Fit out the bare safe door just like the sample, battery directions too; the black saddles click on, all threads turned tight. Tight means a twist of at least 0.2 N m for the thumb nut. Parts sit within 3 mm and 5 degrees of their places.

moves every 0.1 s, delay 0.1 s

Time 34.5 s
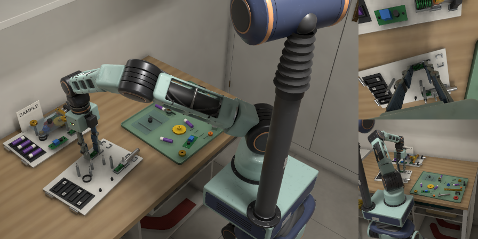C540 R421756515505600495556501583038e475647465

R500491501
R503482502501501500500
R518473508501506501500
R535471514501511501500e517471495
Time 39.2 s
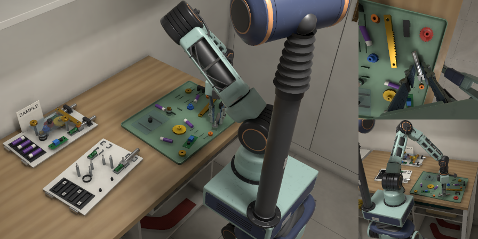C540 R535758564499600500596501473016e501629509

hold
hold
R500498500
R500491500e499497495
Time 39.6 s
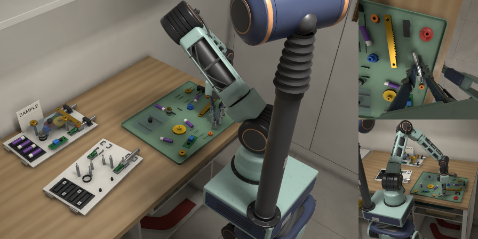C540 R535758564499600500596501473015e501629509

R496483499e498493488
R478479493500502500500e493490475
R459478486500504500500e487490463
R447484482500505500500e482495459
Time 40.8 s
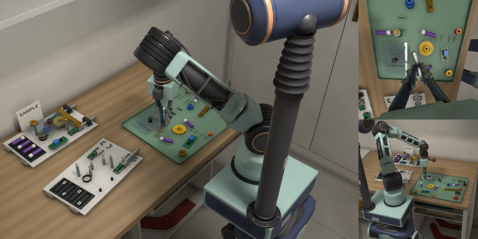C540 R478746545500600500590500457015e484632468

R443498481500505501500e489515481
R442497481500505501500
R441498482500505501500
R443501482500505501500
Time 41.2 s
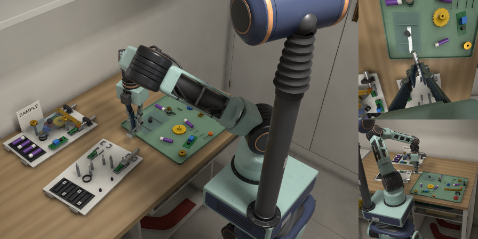C540 R452745536500600500587500450015e479639461

R445504482500505501500e488522493
R459508486500504501500e489521496
R476511493
R491507498
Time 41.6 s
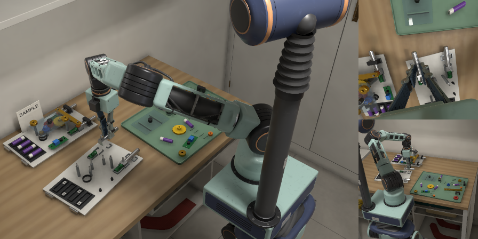C540 R432748528500600500583500445015e475648459

R498502500
hold
hold
hold
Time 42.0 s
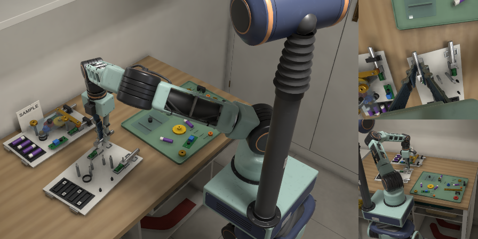C540 R430749528499600500583501445015e475648459

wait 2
R500500500
R500502500
R499504500
R499504500
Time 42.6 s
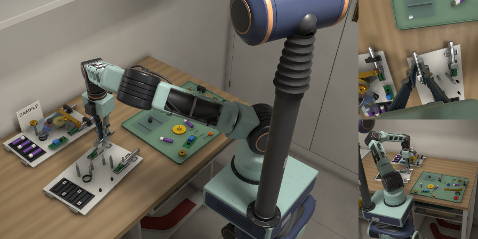C540 R430750528499600500583501445015e474648459

R499503499
R500503499
R500503500
R500504500
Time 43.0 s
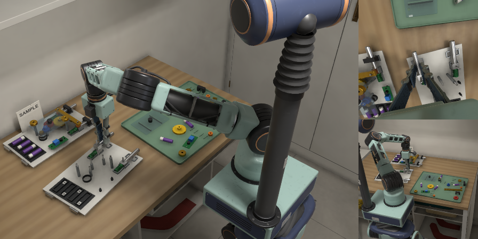C540 R430752528499600500583501445015e474649459

R500504500
R500504500
R500504500
R500504500
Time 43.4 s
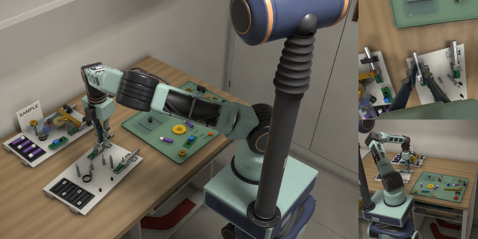C540 R430754528499600499583500445015e474650460

R500504500
R500504500
R500504500
R500504500
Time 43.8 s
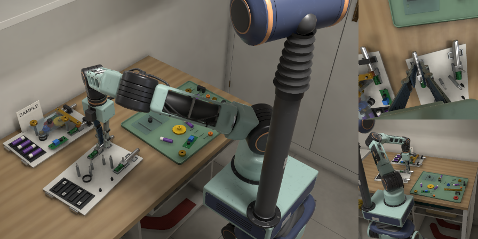C540 R430756528499600500583500445015e473651460

R500503500
hold
hold
R500500500
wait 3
R500500500500500500531
hold
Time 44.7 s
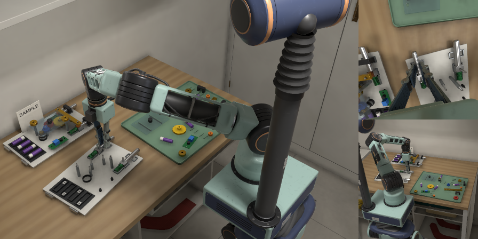C540 R430757528499600500583501445015e473651460

hold
hold
hold
hold
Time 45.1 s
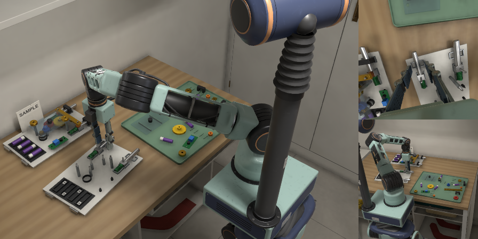C540 R430757528499600500583501445046e473651460

R500497500
R500490500
R502481501499500500500
R505471504
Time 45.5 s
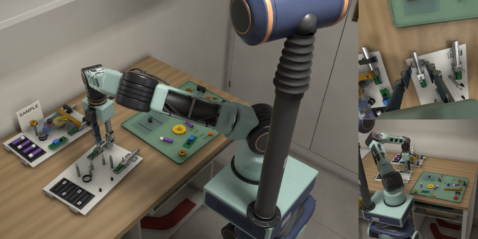C540 R430754528499600499583501445046e474649460

R512469512499500501500
R527478525e507485513
R539489538499500500500e506489522
R543497542e505492528
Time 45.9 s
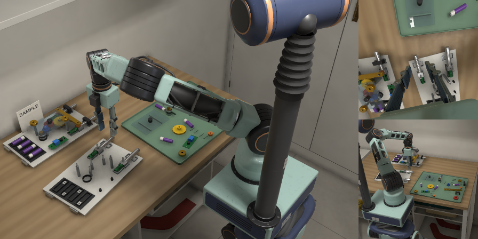C540 R438743536498600498583501445046e478642466

R545501542499500500500e505495531
R545502542e505497533
R544503542e505500534
R544503542500500500500e507501536
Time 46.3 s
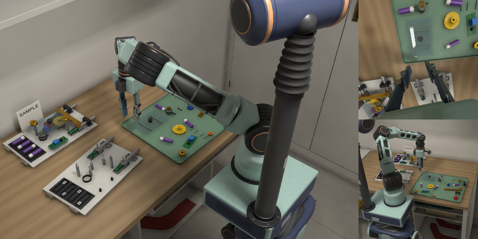C540 R458743555497600497583501445046e480640480

R544503542499500500500e509503539
R542502541e510505538
R543503542e511507539
R543503541500500500500e513508539
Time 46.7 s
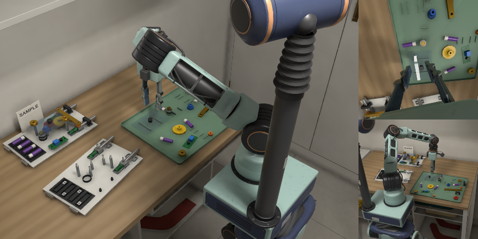C540 R477744574497600496583500445046e484642498

R545503542e517509541
R544503542500500500500e519511541
R542502541500499501500e521513541
R543503542e524515541
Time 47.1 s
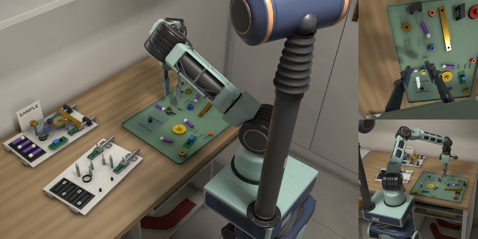C540 R496745593497600495584500445046e493647516

R543504542500500500500e528517540
R543505541e531519540
R539506537500500501500e531520535
R530508529
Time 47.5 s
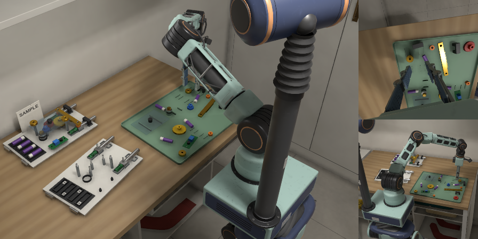C540 R515747611496600494584500446046e506656534

R518508518500500500500
R506504507
hold
hold
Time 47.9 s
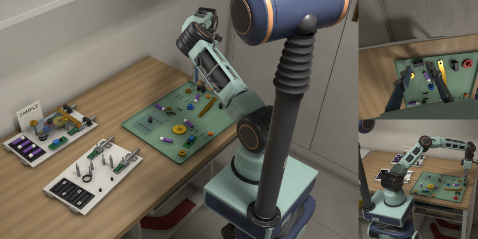C540 R522750618496600493584500446046e511659539

hold
hold
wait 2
R501505499
R502511499501501500500
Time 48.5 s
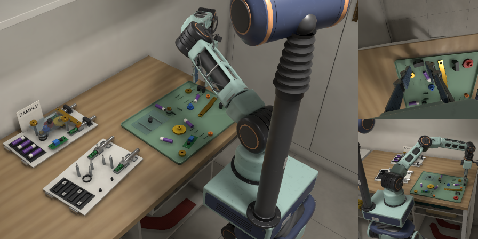C540 R522750618496600494584500446046e511659538

R501513499
R500510500
R500508500
R501506501
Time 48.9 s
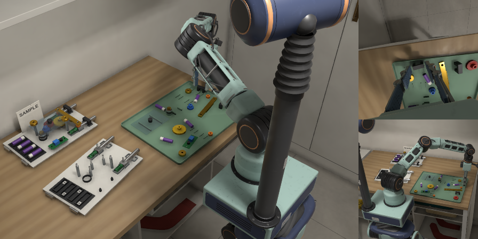C540 R522755618495600494583501445046e510661538

R501504500
R500501500
hold
hold
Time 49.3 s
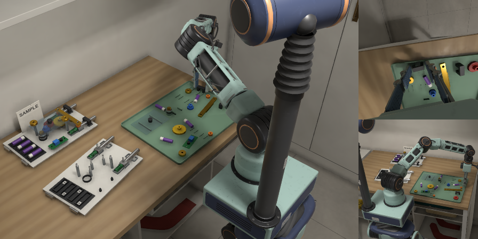C540 R522756618495600494583501445046e510661539

R500500500500500500480
hold
hold
hold
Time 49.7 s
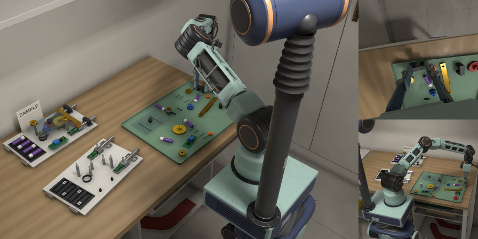C540 R522756618495600494583501445036e510661539

hold
hold
R500499500
R500491500
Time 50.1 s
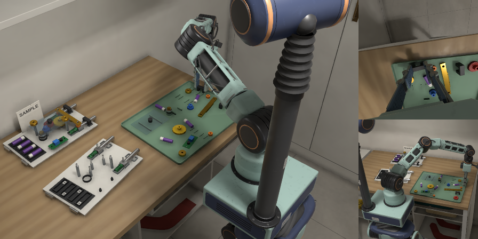C540 R522756618495600494583501445035e510661539

R498481497
R489475482
R478475465e475469469
R469480453e468470460
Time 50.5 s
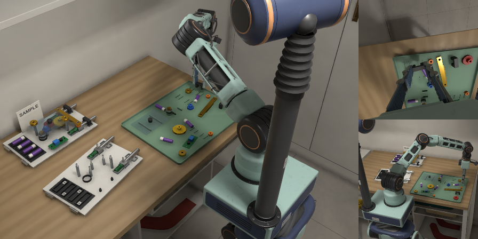C540 R518746610495600495583501445035e505652531

R465488446499500500500e468473454
R465494445e473476453
R465496444e477477452
R466496445e481480452
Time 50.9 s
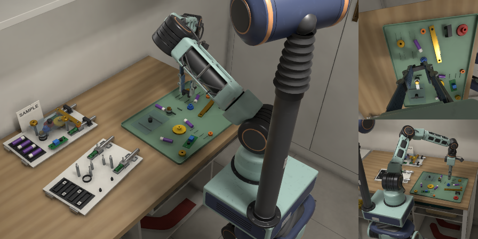C540 R502743586495600495583502445035e493640509

R465496445e485482451
R464495444e489483450
R465496446e492485452
R465496447e495486452
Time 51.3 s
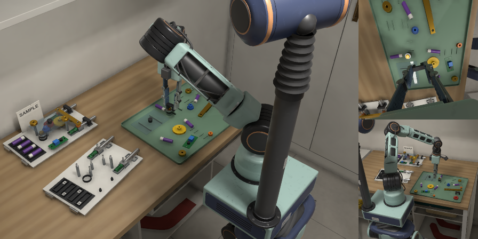C540 R487741561495600495583501445035e487632486

R465496447e499488453
R465496445e502490452
R466496446e504492454
R464497445e505494455
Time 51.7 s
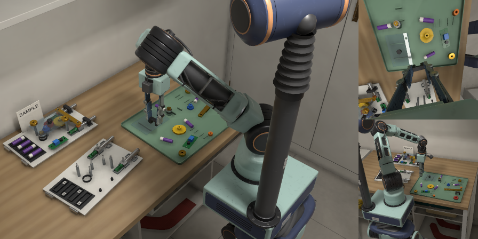C540 R472739537495600495583501445035e488627465

R465499447e505497459
R468508452e502502466
R474518461e498508476
R485522478e495509489
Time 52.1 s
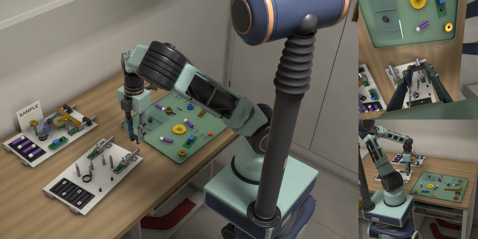C540 R458742516496600494583500445035e489628449

R495520492e493508499
R500511500
hold
hold
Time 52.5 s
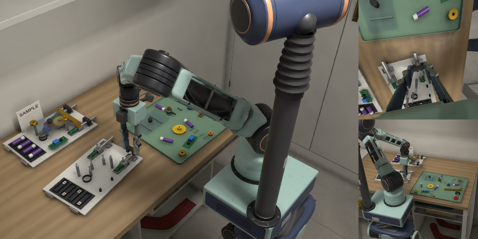C540 R457748514495600494583500445035e487630449

hold
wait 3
R500502501
R499504501
R498505501
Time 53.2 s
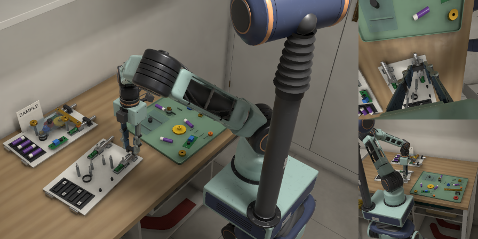C540 R457749514495600494583500445035e486631450

R498505500
R499505500
R500505501
R500505500
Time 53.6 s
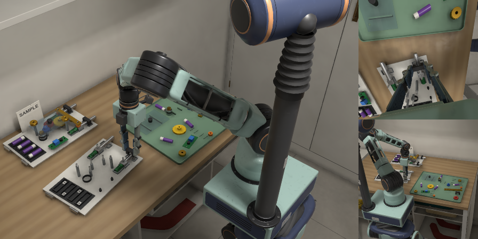C540 R456751514495600494583500445035e485632450

R500505500
R500505500
R500505500
R500506500
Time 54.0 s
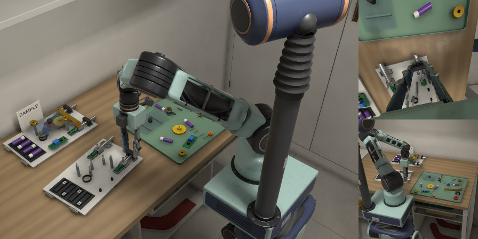C540 R456753514495600494583500445035e484633451

R500506500
R500505500
R499506500
R499508500
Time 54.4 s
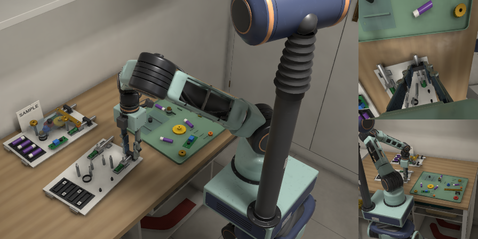C540 R456754514495600493583500445035e484634451

R499510500
R499512500
R499514500
R499517500
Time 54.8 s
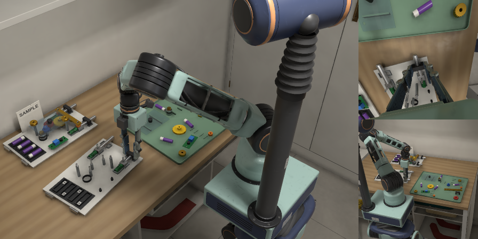C540 R456755514495600493583500445035e484634452

R499501501
hold
hold
hold
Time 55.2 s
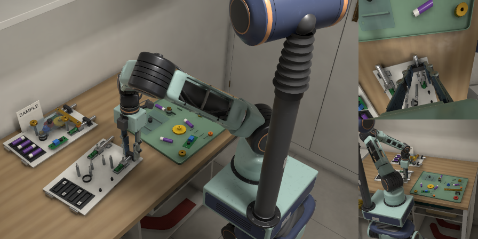C540 R456756514495600493583500445035e484634452

hold
hold
R499496500
R499494500
hold
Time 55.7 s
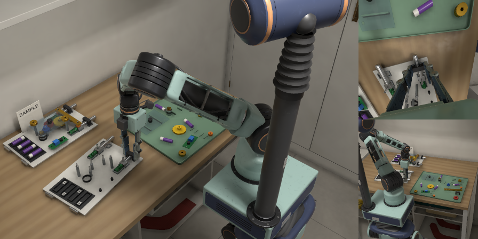C540 R456756514495600494583500445035e484634452

hold
R501499499
hold
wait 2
R500500500
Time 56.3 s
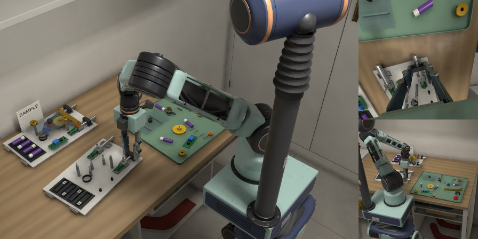C540 R456756514495600494583501445035e484634452

hold
hold
hold
R500500500500500500511
hold
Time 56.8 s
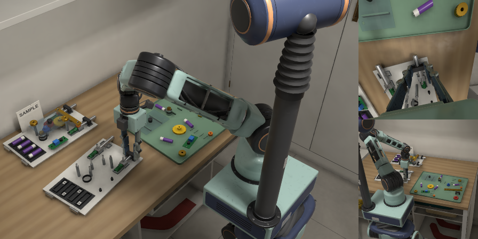C540 R456756514495600494583500445035e484634452

hold
hold
R500497500
R500486500
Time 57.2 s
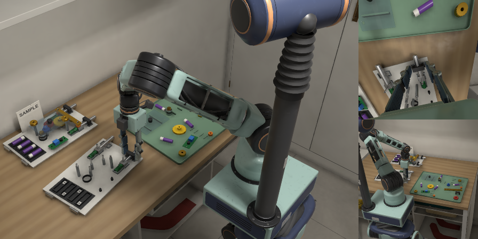C540 R456755514495600494583500445046e484633452

R502475502
R510469508500495500500
R521469518500489500500
R535480530499482500500e511484524
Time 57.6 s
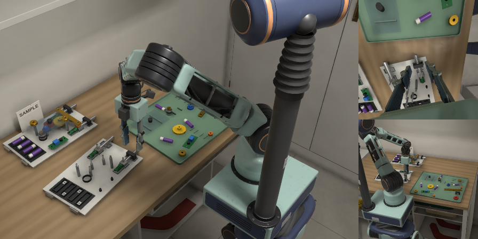C540 R461743518495600494588501452046e490625453

R546493540499476499500e507489535
R551501544500473499500e506492542
R551503544500473500500e506494543
R550503543500473500500e507497543
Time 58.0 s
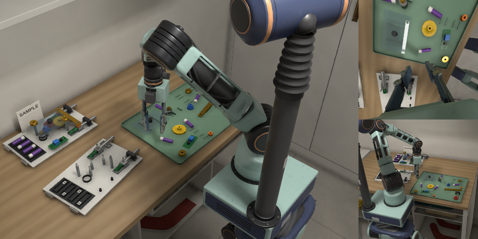C540 R482741537498600492599501488046e493621471

R550503543500473499500e509499544
R550503543500473499500e511500544
R550503544501473500500e513502544
R550504544501473500500e515505543
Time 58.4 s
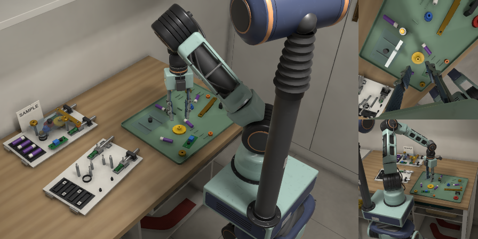C540 R504743556501600492596501528046e498621491

R550504544500472500500e517506542
R550503543500473500500e520508542
R550503543501473500500e522508540
R550505544501473500500e524510540
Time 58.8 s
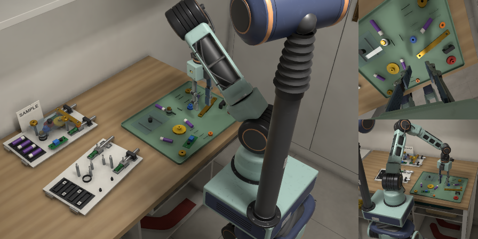C540 R526744576503600493576502565046e507625510

R547506541501475500500e524512537
R535508531501483500500
R522508520501492500500
R510505509501497499500
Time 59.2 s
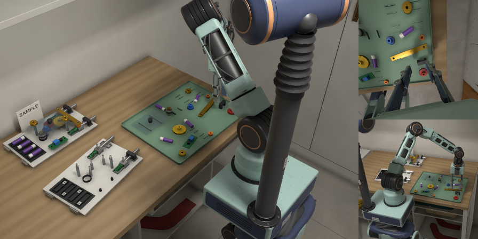C540 R542748590504600494557502582046e516630524

hold
hold
hold
hold
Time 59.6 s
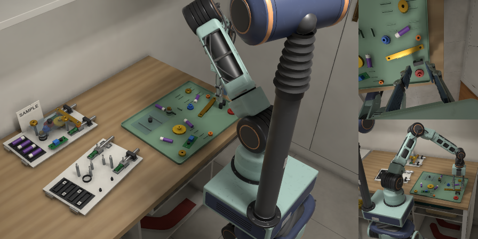C540 R542748591505600495556501583046e516630524

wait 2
R499507501
R499514502
R499516501
R500514500501500501500
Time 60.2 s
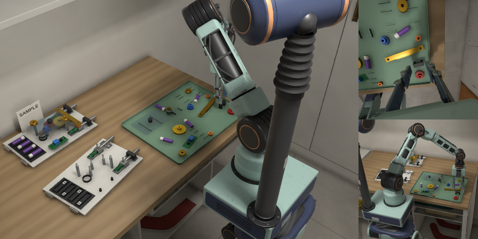C540 R542752591505600495556501583046e515633526

R500511500
R500507500500500500500
R499504500
hold
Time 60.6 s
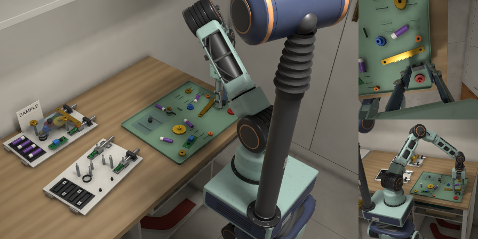C540 R542756591505600496556501583046e515634527

hold
hold
R500500500500500500480
hold
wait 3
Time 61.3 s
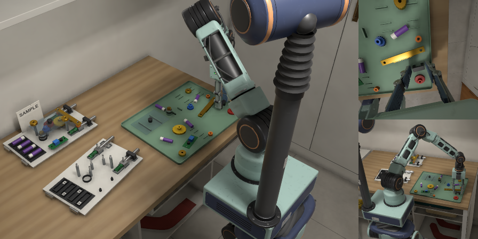C540 R542756591505600496556501583045e515634527

hold
hold
hold
R500495500
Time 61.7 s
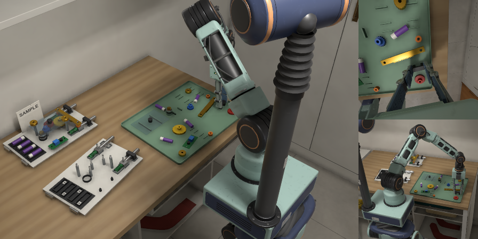C540 R542756591505600496556501583035e515634527

R500486500
R492478496500497500500
R478473488500493500500
R464476480500488500500e486481470
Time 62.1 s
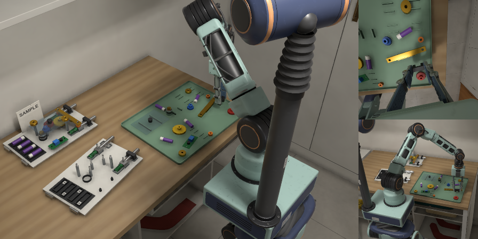C540 R537748589505600496551501586035e515628521

R453484475500483500500
R448492473500479500500
R446495472499478500500
R446496471499477500500
